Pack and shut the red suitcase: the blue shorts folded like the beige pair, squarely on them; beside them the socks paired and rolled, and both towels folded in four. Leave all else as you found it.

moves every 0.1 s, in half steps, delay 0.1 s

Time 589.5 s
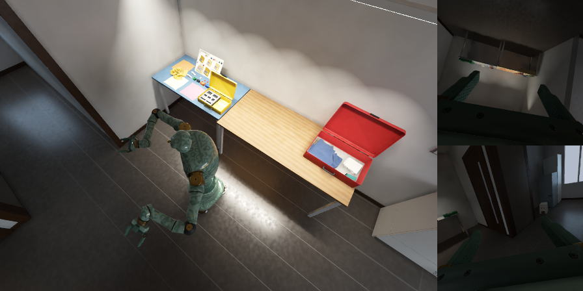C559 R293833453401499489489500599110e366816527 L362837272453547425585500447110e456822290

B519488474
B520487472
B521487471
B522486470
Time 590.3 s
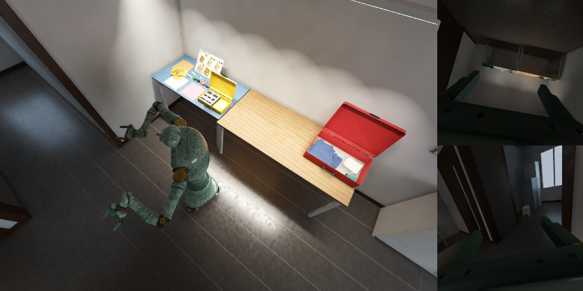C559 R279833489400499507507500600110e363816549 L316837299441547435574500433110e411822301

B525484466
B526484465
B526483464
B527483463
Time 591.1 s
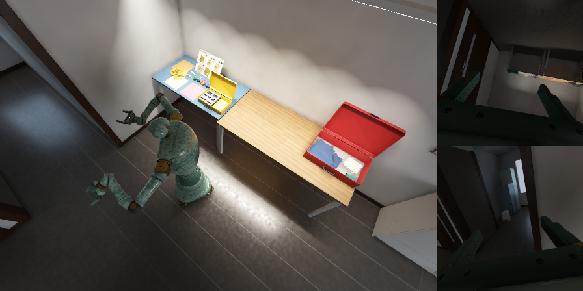C559 R271833536404500528528500596110e366816577 L266837343428547449558500419110e360822324

B529481460
B529481460
B529481460
B529481459
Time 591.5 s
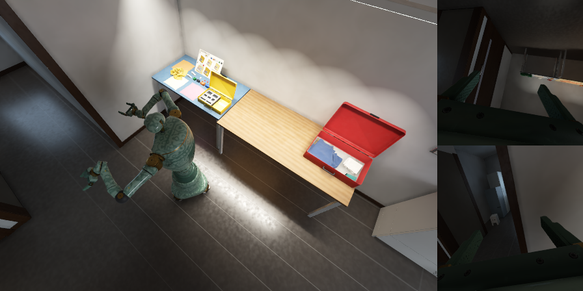C559 R271833563408500539539500592110e370816592 L244837371423547458548500412110e334822342

B530481459
B530481459
B529481460
B530481459
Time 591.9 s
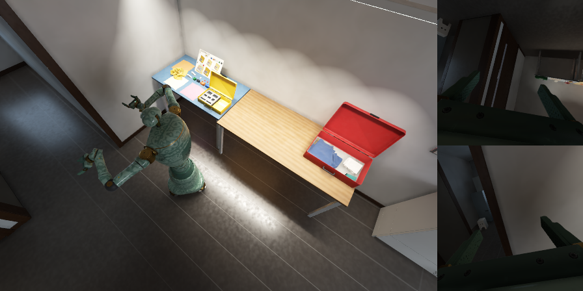C559 R274833590413500550550500587110e377816607 L224837404418547467537500407110e310822363

B530481459
B529481459
B529481460
B529481460
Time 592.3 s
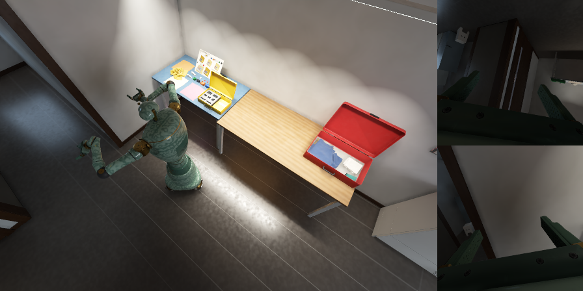C559 R281833617420500560560500580110e385816621 L207837438415547478525500403110e288822387

B529481460
B529482460
B529482460
B529482461
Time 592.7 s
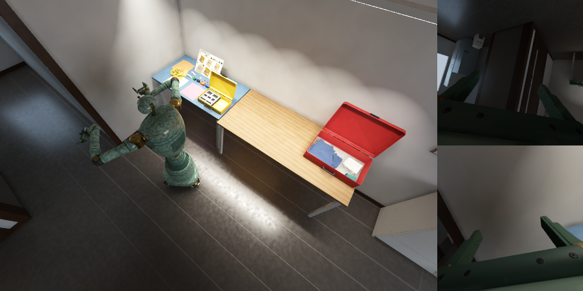C559 R291833643428500570570500572110e394816634 L196837474412547488513500401110e270822413

B528482462
B528482462
B527482462
B527483463
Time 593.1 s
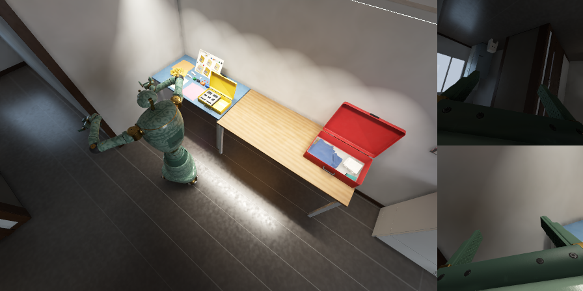C559 R303833666437500577577500563110e404816645 L189837509412547499502500400110e255822440

B526483464
B526484465
B526484465
B525484466
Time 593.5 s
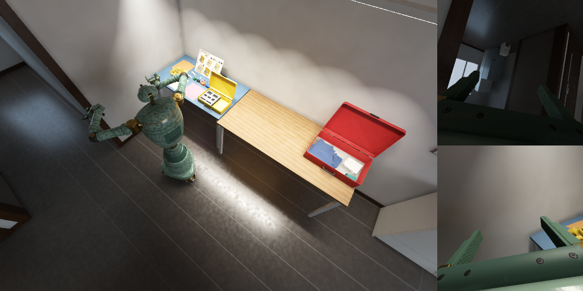C559 R316833686446499584584500554110e415816654 L187837542412547508491500400110e245822467

B524485467
B523485468
B523485469
B522486470
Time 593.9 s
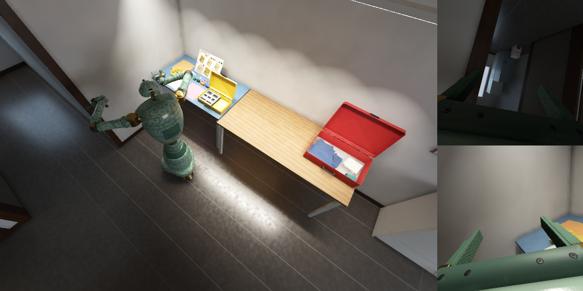C559 R331833703454500589589500546110e426816662 L187837573413547517481500402110e238822492

B521487471
B520487472
B520488473
B519489475
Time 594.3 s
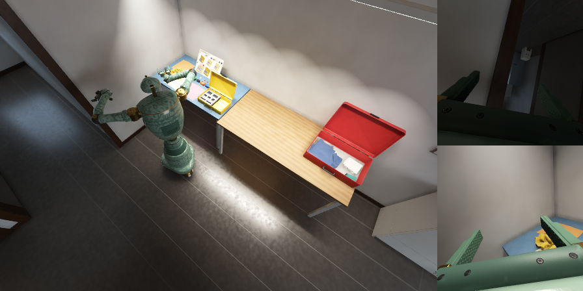C559 R345833717462500593593500538110e436816667 L190837600415547525472500404110e234822515

B518489476
B517489477
B516490478
B515491479
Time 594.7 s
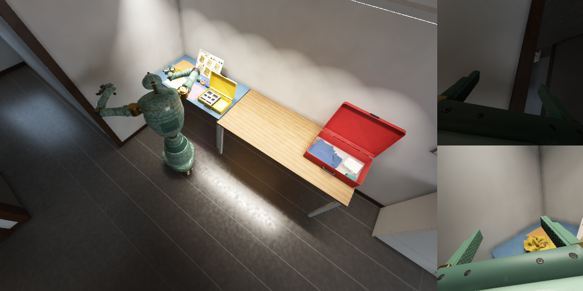C559 R357833727469500595595500531110e445816671 L195837622417547531465500406110e232822534

B514491481
B513492483
B512493484
B511493485
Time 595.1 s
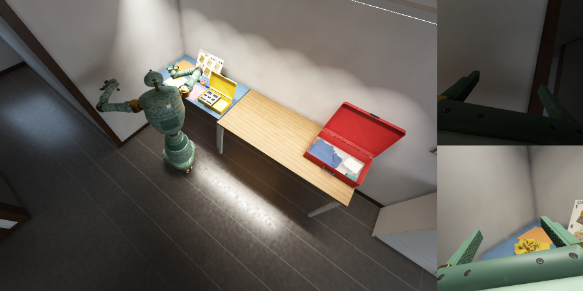C559 R368833735475500597597500525110e452816674 L200837640419547535460500408110e231822550

B510494487
B508495488
B507495489
B507496491
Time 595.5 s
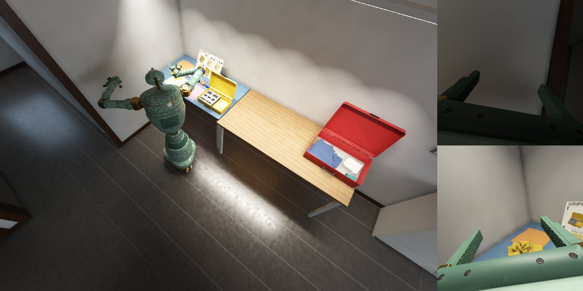C559 R376833740479500598598500521110e457816675 L204837652421547539456500410110e231822561

B506497493
B505497494
B503498495
B502499497
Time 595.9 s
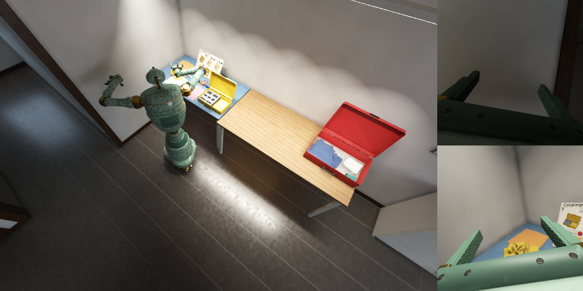C559 R380833743481500598598500519110e460816676 L206837658422547541454500411110e232822567

hold
hold
hold
hold
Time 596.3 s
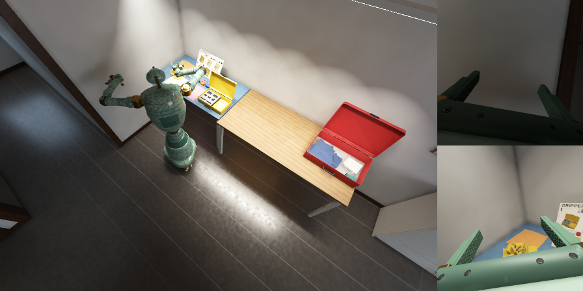C559 R381833743482500598598500518110e461816676 L206837660422547541454500411110e232822568

R494530508488498497500
R486560518476494494500
R482574523471492492500
R482574521471494492500
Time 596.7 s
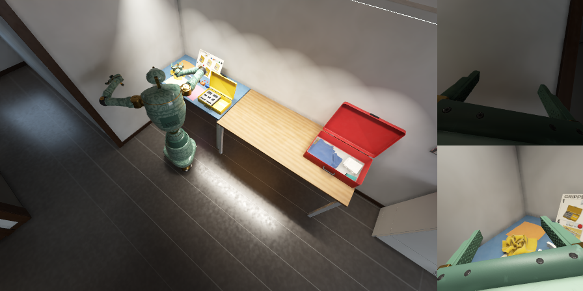C559 R379841746479511597598500521110e459816677 L207837660422547541454500411110e232822568

R483572519471494492500
R483572519471492492500e478492510
R483572519470492494500
R483570519470494494500
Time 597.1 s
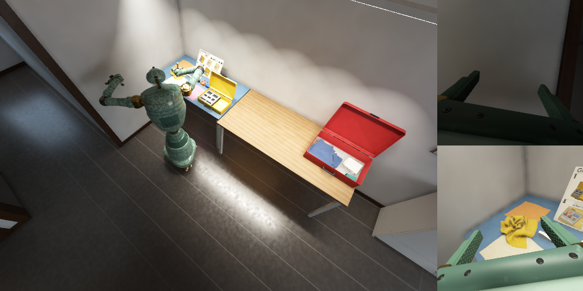C559 R375857751475532591596499526110e455816679 L207837660422547541454500411110e232822568

R483570519471494492500
R484570517471492492500
R484572517471492492500
R487566516473494493500
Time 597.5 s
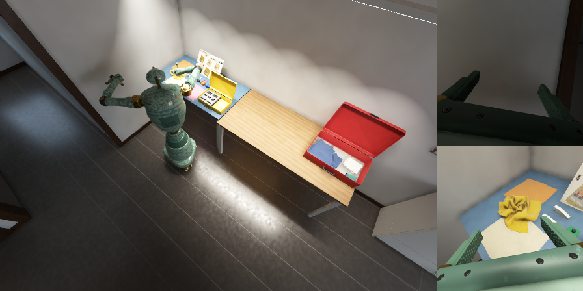C559 R371873755473553581595500532110e448817682 L207837660422547541454500411110e232822568

R492540508483496495500
R497512501
hold
hold
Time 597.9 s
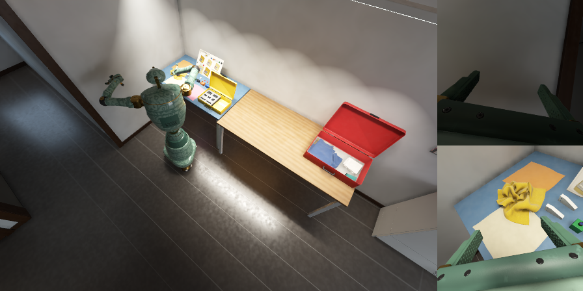C559 R369880757473561574594500534110e442817684 L207837660422547541454500411110e232822568

R487492475500492500500 L513520501492508494495
R474484450501482503500 L525540502482514486490
R470480439503478503500 L532548501479518482500
R469480441503480503500 L534548502479518482495
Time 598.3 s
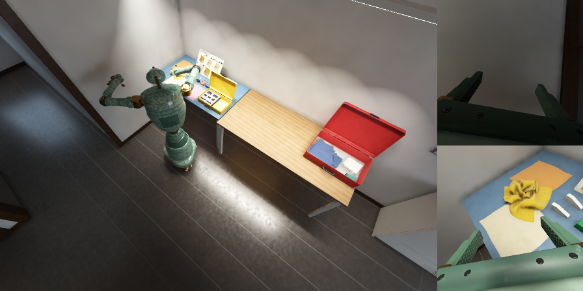C559 R366878750466561572591501542110e444816683 L210843660428555542448496415100e232822568

R467480440503480503500e513486495 L532548503478518484500
R467482440501478503500e516486494 L530548502478518484495
R467482440501478503500e513492495 L532548501479518482500
R467480440503478503500e511494496 L535548500479518482495
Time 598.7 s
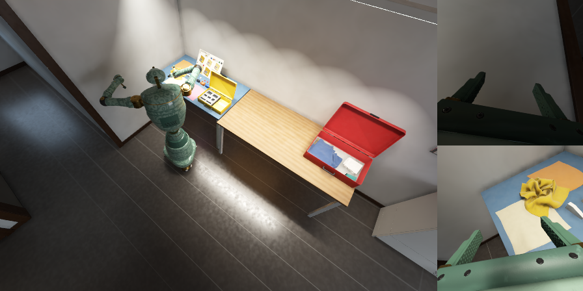C559 R359874737455559567583501555110e448814682 L217853661441570541436491424090e232823569

R470482439503478503500 L532548501478518484500
R470484439501478503500 L530546500478518484495
R467482440501478503500 L530546500479518482500
R467480440503478503500 L533546499479518482495
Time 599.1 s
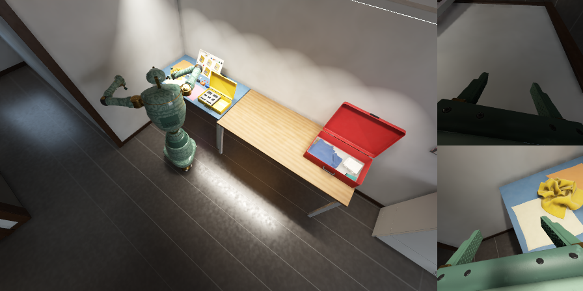C559 R352871724443556560573502568110e450813681 L223864661456583536425488435080e232824571

R468480438503478503500 L533546499478518484500
R470482439501478503500 L531544498478518484495
R470482439501478503500 L531546498479516482500
R470482439503478503500 L531546498479516482495
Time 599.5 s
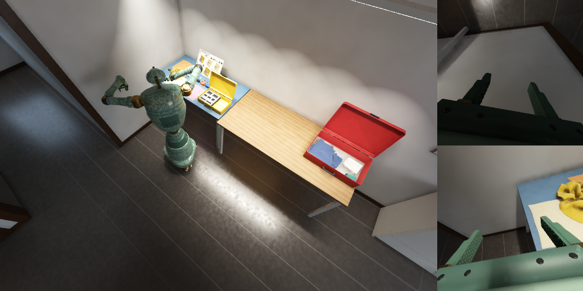C559 R346867711433554551561501579110e450812681 L230874661472592527416489448070e233826575

R468482438503478503500 L531544498478518484500
R470482437501478503500 L531544498478518484495
R470480437501478503500 L532544496480518485500
R470480439503480503500 L532544496480518485495
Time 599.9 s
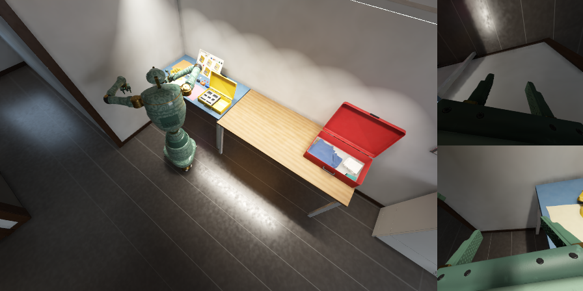C559 R339863697425552540548501588110e449810681 L237884661487598514408493461060e234829581

R470482439503480503500 L531542498479518482500
R471484442501480503500 L529540497481516483500
R483488464502486501500 L519526497487510490500
R496496485500494500500
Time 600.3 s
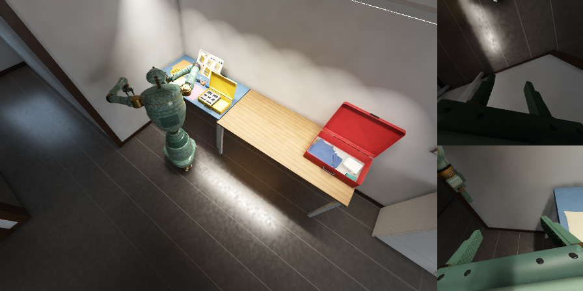C559 R333859685419550530535500594110e445809682 L243893661500600501404500473055e236832588

hold
hold
hold
hold
B501500499
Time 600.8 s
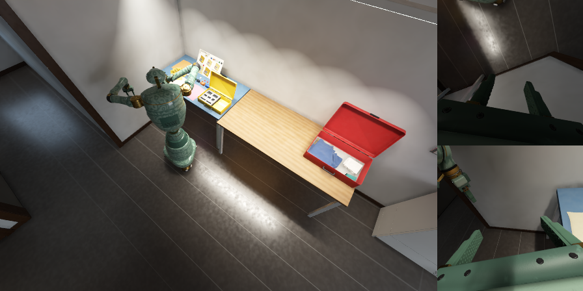C559 R333859684418550529533500594110e445808682 L244893661500600500404500473055e236833589

B502501497
R500498500 B504501493
B506502489
B508503486
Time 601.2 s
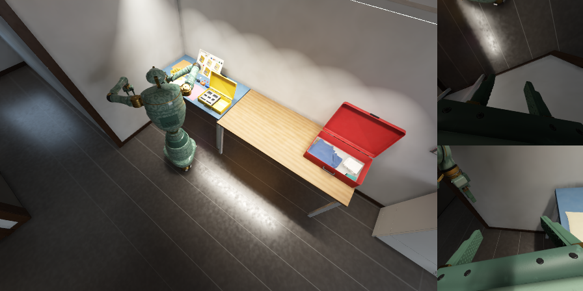C559 R334859686419550530535500594110e445808682 L244893664500600500403500475055e236833591

B511504483
B513504479
B514505476
B516505473
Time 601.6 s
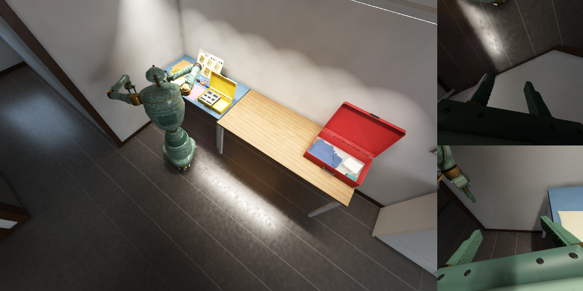C559 R337859692421550535540500592110e448808682 L246893675500600500402500480055e234833602

B518506470
B520507467
B522507464
B523507462
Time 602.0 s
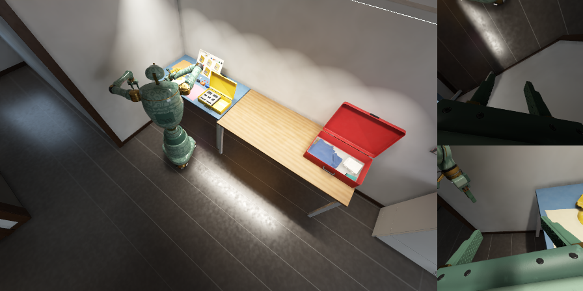C559 R343859701424550542548500588110e452808681 L251893693500600500401500489055e232833620

B524508460
B525508458
B527508456
B528508455
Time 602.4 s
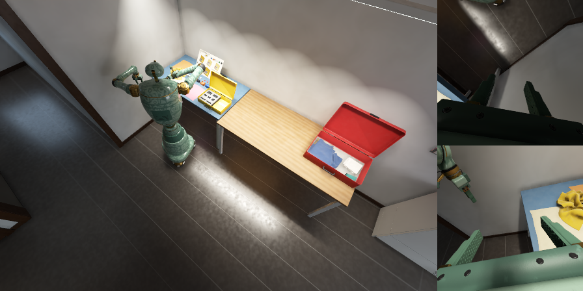C559 R352859713430550551559500581110e458808679 L260893715500600500400500502055e233833645

B528509454
B528509453
B528509453
B528509453
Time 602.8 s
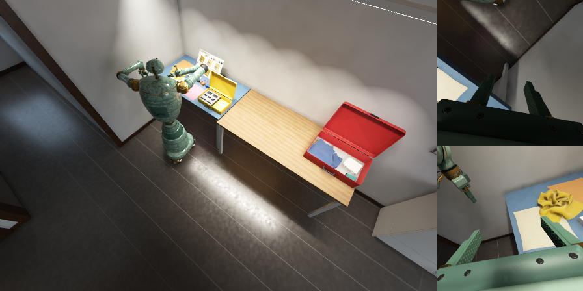C559 R364859724438550560569500572110e465808677 L274893740500600500401500515055e237833674

B529509453
B529508453
B528508454
B527509455
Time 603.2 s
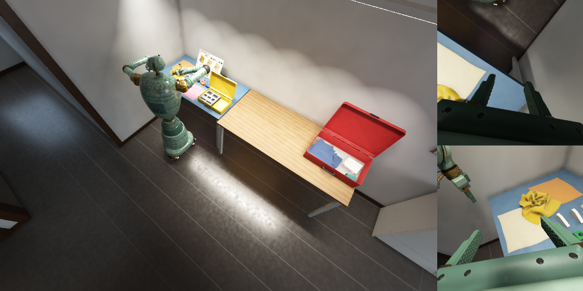C559 R379859735447550568579500561110e471808673 L291893763500600500404500529055e245833703

B526509456
B525508458
B525507460
B524507462
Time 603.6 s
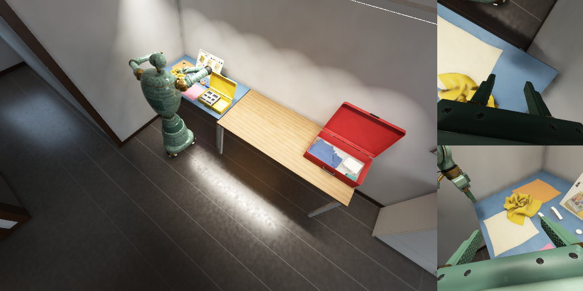C559 R392859742456550574586500551110e476808668 L309893781500600500409500541055e256833728

B522507464
B520507466
B518506469
B517505472
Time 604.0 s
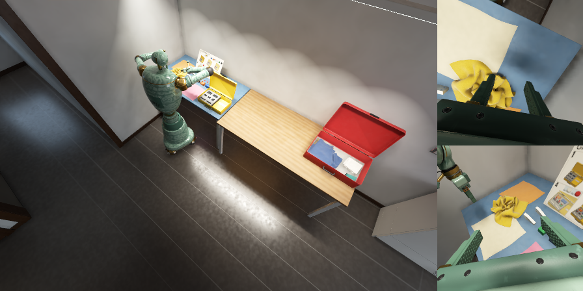C559 R405859746464550579591500541110e480808665 L326893794500600500414500551055e268833748

B515505475
B513504478
B511504482
B509503485
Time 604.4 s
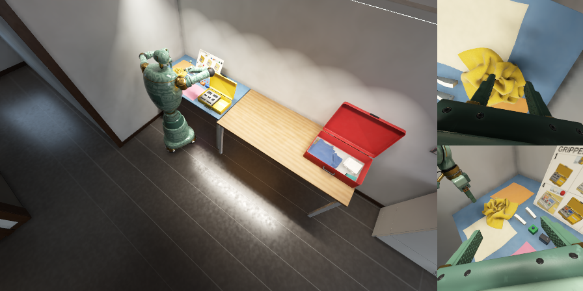C559 R413859749470550581594500535110e483808661 L338893802500600500418500557055e278833760

B506502489
B504502493
B503501496
hold
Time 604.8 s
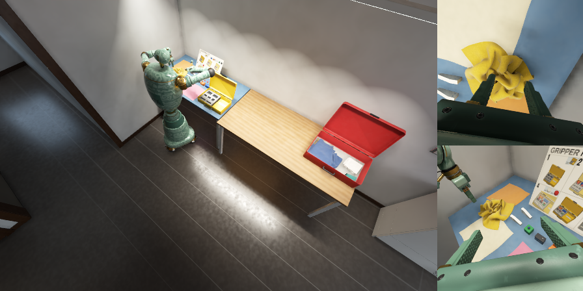C559 R417859749472550582595500532110e484808660 L343893805500600500419500559055e282833766

hold
hold
hold
hold
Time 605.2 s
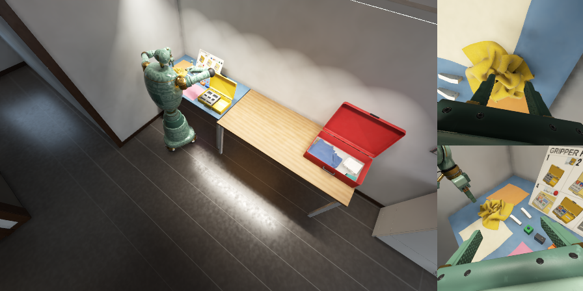C559 R417859749472550582595500532110e484808660 L343893805500600500420500559055e283833767

hold
L520514483500504500503
L540528467502508501497
L550534460501508503500
L551534461501508503495
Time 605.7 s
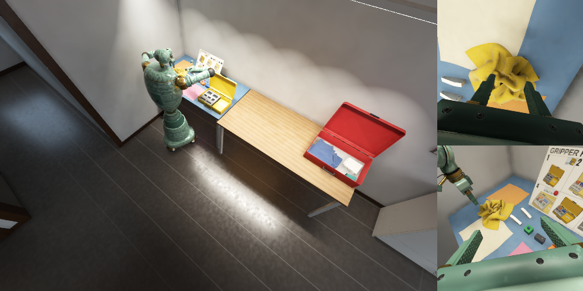C559 R417859749472550582595500532110e484808660 L348896802500600500421499562055e285834767

L550534460502508501505
L550532460502508501500
L550532460502508501500
L549536462502508501500
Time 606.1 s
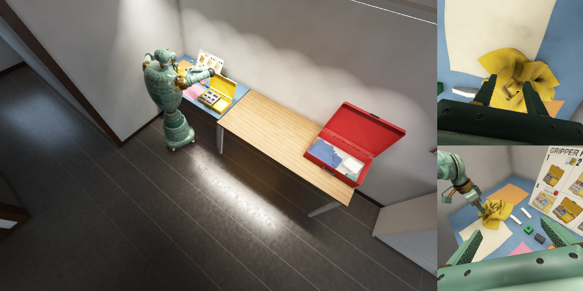C559 R417859749472550582595500532110e484808660 L359904794498600501425497566050e293839768

L543546466500506500500
L539556469
L537560470501500498503
L533558473
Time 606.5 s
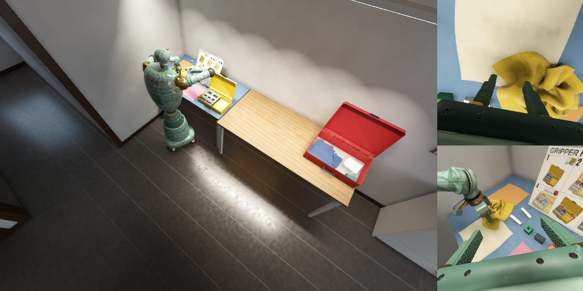C559 R417859749472550582595500532110e484808660 L368914787497600502428497569050e301845768

L520536483500500500497
hold
hold
hold
